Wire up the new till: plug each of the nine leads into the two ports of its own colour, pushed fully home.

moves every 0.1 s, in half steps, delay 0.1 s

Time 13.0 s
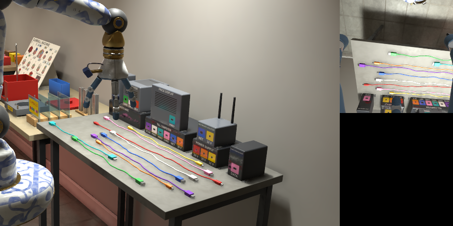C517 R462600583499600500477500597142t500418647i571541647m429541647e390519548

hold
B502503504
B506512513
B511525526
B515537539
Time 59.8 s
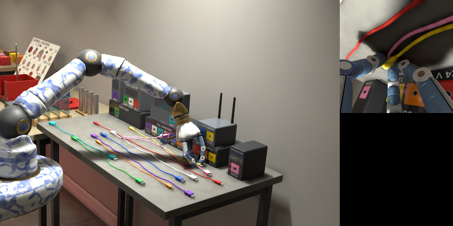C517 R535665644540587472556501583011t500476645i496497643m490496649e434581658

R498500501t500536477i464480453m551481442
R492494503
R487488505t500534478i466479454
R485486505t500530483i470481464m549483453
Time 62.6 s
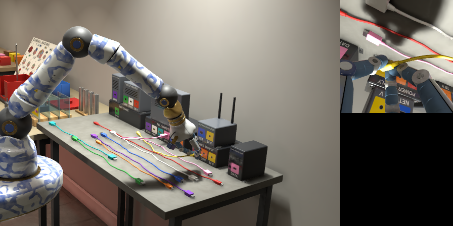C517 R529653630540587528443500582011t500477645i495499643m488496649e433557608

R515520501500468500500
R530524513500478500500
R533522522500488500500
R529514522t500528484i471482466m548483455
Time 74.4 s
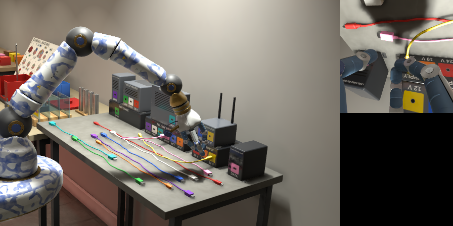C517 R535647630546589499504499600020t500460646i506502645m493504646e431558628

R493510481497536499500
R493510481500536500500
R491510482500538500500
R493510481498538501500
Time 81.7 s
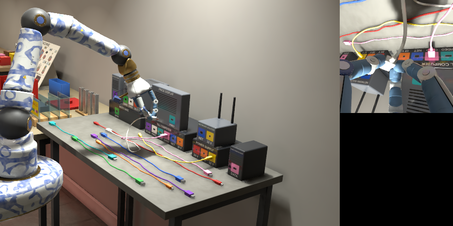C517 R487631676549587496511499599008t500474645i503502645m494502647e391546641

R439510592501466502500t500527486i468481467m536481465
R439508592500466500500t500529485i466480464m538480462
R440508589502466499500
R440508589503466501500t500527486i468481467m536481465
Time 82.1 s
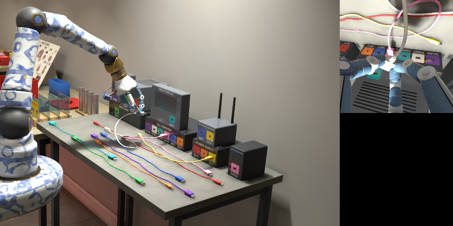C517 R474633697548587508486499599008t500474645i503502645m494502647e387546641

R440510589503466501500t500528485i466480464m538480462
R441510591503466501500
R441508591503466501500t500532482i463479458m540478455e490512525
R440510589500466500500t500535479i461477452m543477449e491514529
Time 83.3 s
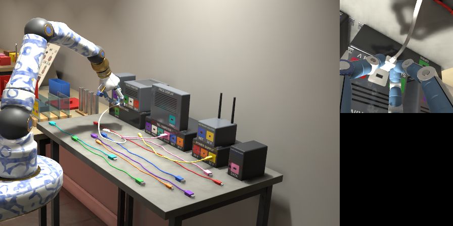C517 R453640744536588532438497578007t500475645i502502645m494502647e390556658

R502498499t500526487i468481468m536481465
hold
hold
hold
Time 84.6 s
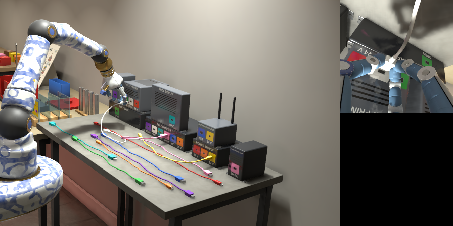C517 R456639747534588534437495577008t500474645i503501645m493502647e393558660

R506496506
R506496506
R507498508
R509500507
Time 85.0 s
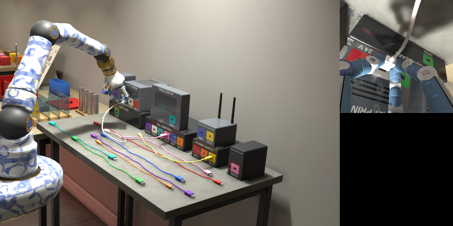C517 R457638748534588534436494577008t500474645i503501646m493502647e394559661

R508502506m531484473
R508502506
R500500500t500525487i469482470m534482468
Rt500527487i468482468m536481466
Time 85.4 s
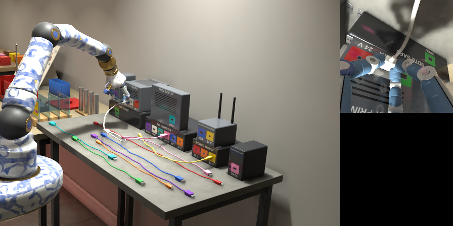C517 R458639749533588534436494577008t500474645i503501646m494502647e395560661

hold
hold
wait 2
R504500499t500525488i470483471m534482469
R506500498t500522490i473484475m531484473
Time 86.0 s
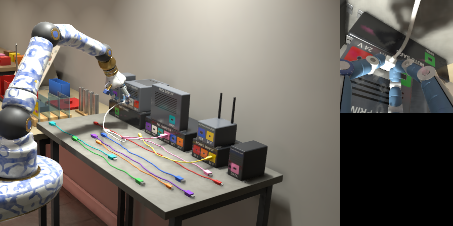C517 R458639749534588534436494577008t500474645i503501645m494502647e395559661

R503500503t500523489i471483473m533483471
R501500508t500526487i468482468m535481466
R502500506t500530484i465480463m538480461
R506500500t500531483i464480461m539479458
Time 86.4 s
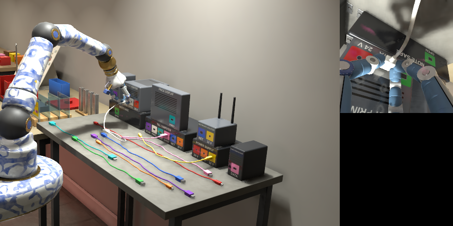C517 R458639750533588534436494577008t500474645i503501645m493502647e395560662

R509500501
R508502504
hold
hold
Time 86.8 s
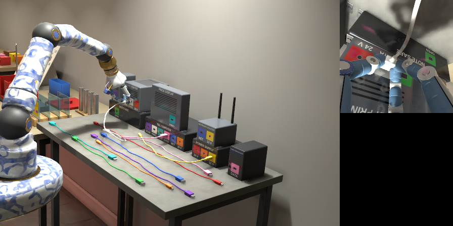C517 R458639749533588534436494577008t500474645i503501645m494502647e395560662

R508500504
hold
hold
hold
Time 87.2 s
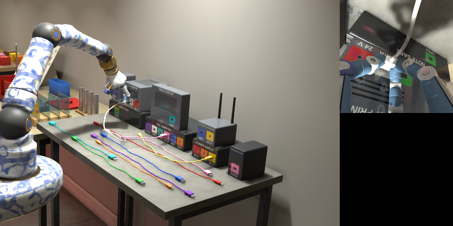C517 R458639750533588534436494577008t500474645i503502645m494502647e395560662

R511502507497500497500t500534480i462478454m541478452
R516502509496500495500t500536477i460477449m543477447
R519502510503500503500i460477448m543477446
R520502508510498509500t500536477
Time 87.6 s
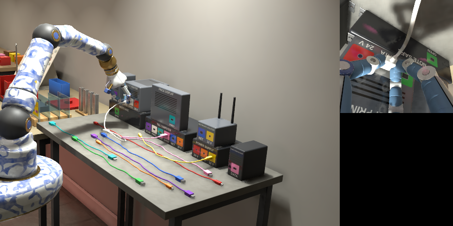C517 R459639750533588533437495577007t500475644i503502645m494502647e396561663

R520502508507492502500
R515502505502490493500
R516502509500504494500
R517502513499516498500
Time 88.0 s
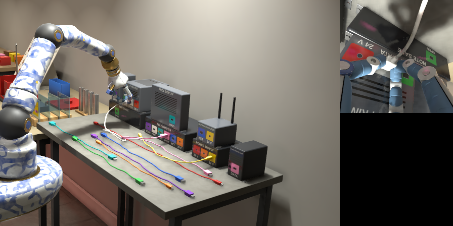C517 R460639751533588535436493576007t500476644i503502646m495502647e397561662

R519502510499504498500
R518502509499490498500
hold
R517502507502500499500
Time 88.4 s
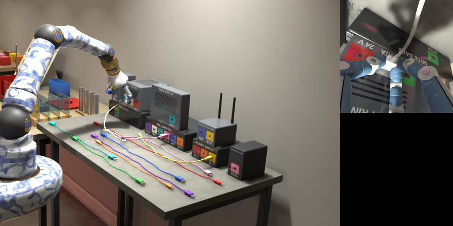C517 R460639751533588534436494577007t500476644i504502646m495502647e397562663

R510502505
R504502501
R503500501
hold
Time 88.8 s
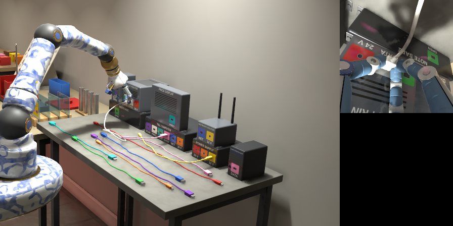C517 R460639751533588534437493577007t500476644i504502646m495503647e397561662

hold
Rt500500498i483490487m518490486
Rt500482499i500500498m501500497
Rt500477498
Rt500477498m503501497
Rt500498501m504500496
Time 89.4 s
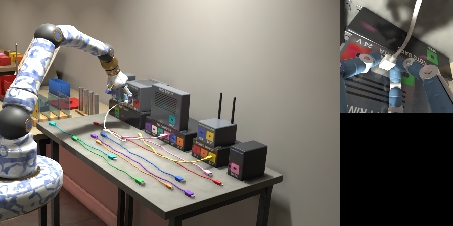C517 R460639751533588535437494577022t500458643i507503645m495503645e397561662

Rt500511501m505498495
Rt500516502m505496495
Rm505495495
Rt500505500m505494496
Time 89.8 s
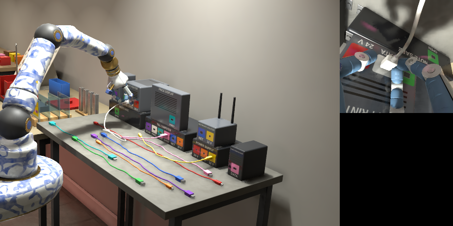C517 R460639751533588535436493577017t500465644i508504646m496503643e397561662

Rt500502500m505493497
R504500499498500501500m505493498
Rm505493499
Ri495499498
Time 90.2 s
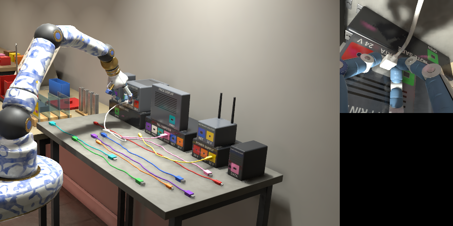C517 R460639751533588535436494577014t500468644i509503646m497502644e397561662

R502500495m504493498
R498490488500502500500m503494497
R498480475500504500500m502494496
R511476454500512500500m502495494
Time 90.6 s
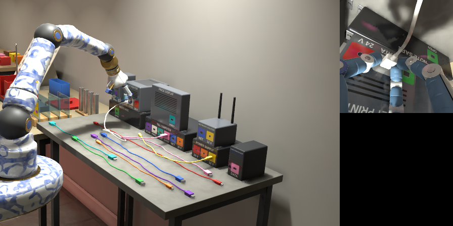C517 R459637750533588535437494577015t500468644i509504646m496502646e396559660

R532478434498520501500m502498495
R547484422498524501500t500499501i494495497m500504501
R553490416497528499500t500498502i496497498m499506503
R556498412497528499500t500497502i497498499e495486480
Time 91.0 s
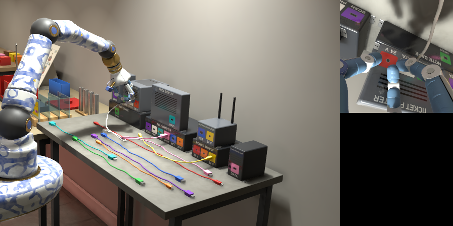C517 R467633735538588529449494586014t500468645i506504646m496497642e395554654

R557506414497528499500
R557510414498530501500
R557514414498530501500i497498498
R557516414497528499500t500499500
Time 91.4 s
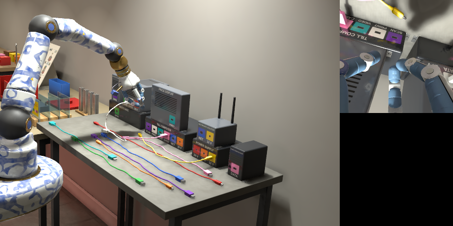C517 R480634716544588519469495595016t500465646i507505646m495500644e396552650

R555518417497528499500
R557518414498530501500
R557520416498528501500
R557518414497528499500
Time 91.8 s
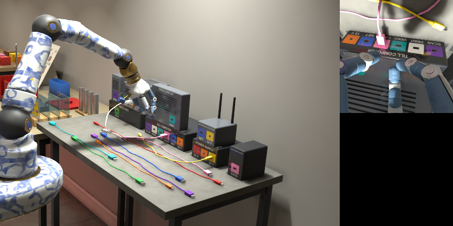C517 R493638697547588508490496599017t500464646i507505646m495500644e400553649

R557518416497528499500e520512510
R557518416500528500500
R557518416500528500500
R557518414497530499500
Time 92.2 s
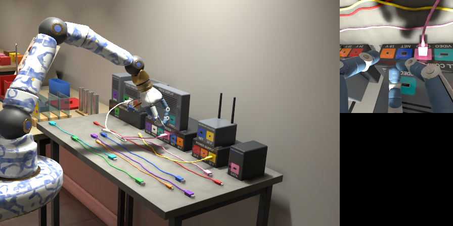C517 R505642678547588498511496599017t500464646i507505646m495500644e407555650

R555518417497530499500
R557518416498528501500
R557516414498528501500
R557518414497528499500
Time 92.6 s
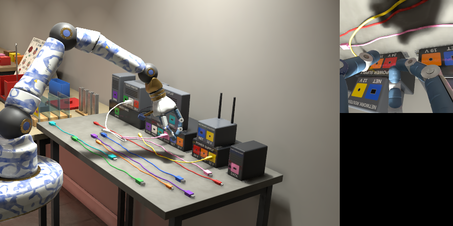C517 R518646659545588486533498595017t500464646i507505646m495500644e417560651

R557518416499528498500e552536503
R557516416500528500500
R557516414498528501500
R559516414497528499500
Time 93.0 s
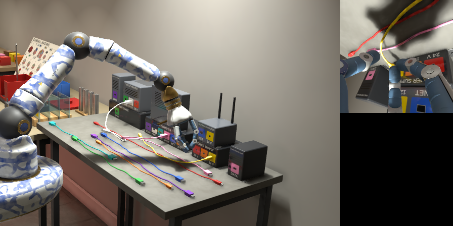C517 R530650640541588476552499585017t500464646i507505646m495500644e429568650

R559516415497528499500
R559514415500528500500
R557512414500528500500
R550514425499524498500
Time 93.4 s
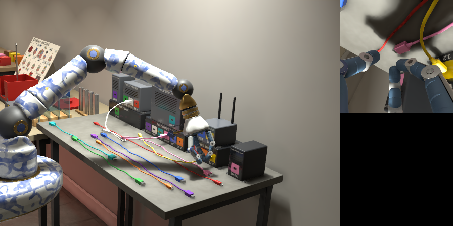C517 R543654621534588467569500572017t500464646i507505646m495500644e444580644

R543518440499518498500
R527522461499512498500
R512526481499506498500
R504516494
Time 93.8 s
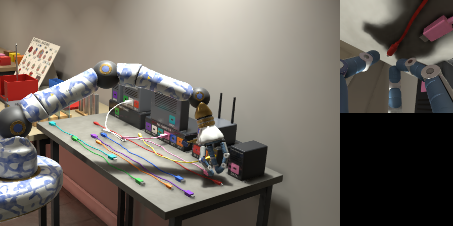C517 R550659609530588463578500563017t500464646i507505646m494500644e452588638

hold
R500500500
hold
hold
R497502503498496501500
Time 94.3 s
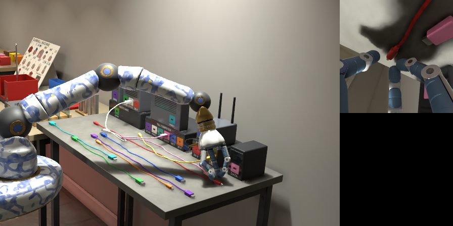C517 R551660609530588463578500563017t500464646i507505646m494500644e452588638

R496506508498492501500
R496508508
R499508503500498500500
R500510500
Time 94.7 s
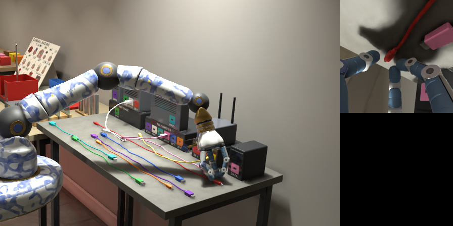C517 R550662610532587463575500566017t500464646i507505646m494500644e451588640

R499510498
R500510500
R500508500
R500506500
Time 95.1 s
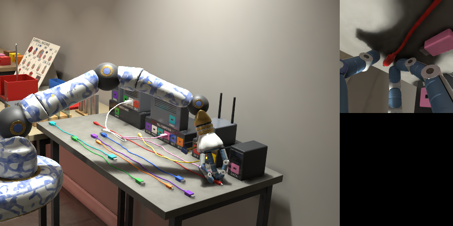C517 R550664610532588463575501566017t500464646i507505646m494500644e451589640

R500504500
R500506500
R500506500
R500508500
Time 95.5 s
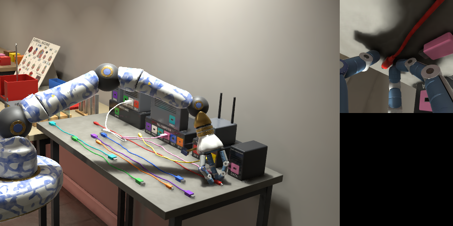C517 R550665610532587463575500566017t500464646i506504645m494500644e451589640

R500500500
Rt500501501i498498499
hold
hold
Rt500500499
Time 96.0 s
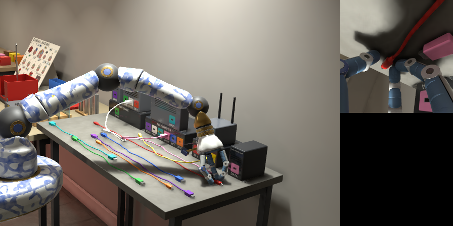C517 R550665610532587463575501566017t500465646i506504645m494501645e451589640

hold
Rt500503500i501500501m499503502
R502502499t500504500i498498501m502502502
R504504499
R505506496t500505500m504500500
Rt500505500
R503506497
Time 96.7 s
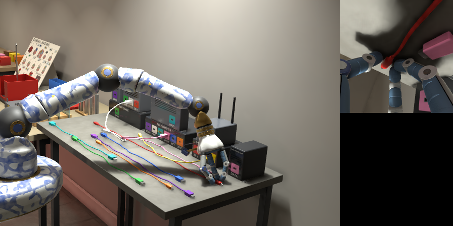C517 R551665610532587463575500566013t500470646i504502646m492502648e452590639

Rt500505500
Rt500505500
Rt500505500
Rt500505500
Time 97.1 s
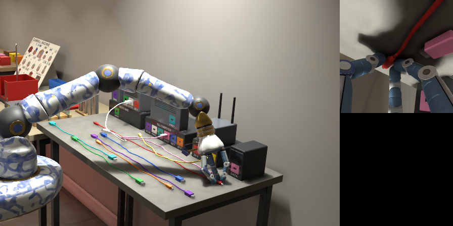C517 R551665610532587463575501566010t500474647i504502646m492502648e452590639

Rt500505500
Rt500512495i485492490m519492488
R502508499t500527485i469482471m535482469
Rt500538473i459477449m544477446
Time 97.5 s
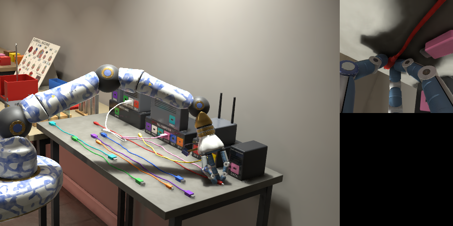C517 R551665610531587463575501566005t500479646i503501646m493501647e452590639

Ri460477448m544477445
R500490500500498500500t500536474i460477448m544477445
R499472503500496500500t500535475
R495454504500488500500t500532479i463478455m542478452
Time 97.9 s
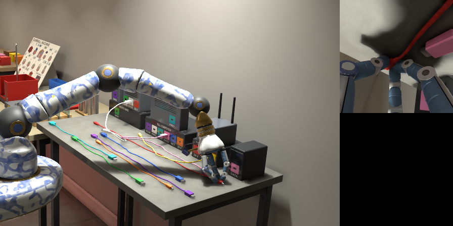C517 R551662610532587463574501567003t500480644i502502645m493501647e452588639

R492442507502478499500t500527484i467480465m538481462
R489438510502470499500t500525486i468481468m537482465
R487438511500466500500
R488442515500464500500t500527484i467480465m539480462
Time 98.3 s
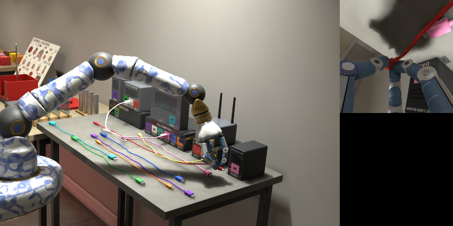C517 R549650612539587471559500581004t500480645i502502645m493501647e445576636

R486446515500464500500t500531480i464479458m541479455
R483454517500464500500t500534477i461477452m544478448
R481462519500464500500t500531480i464479458m541479455
R479472524500464500500t500527484i467480465m538481462
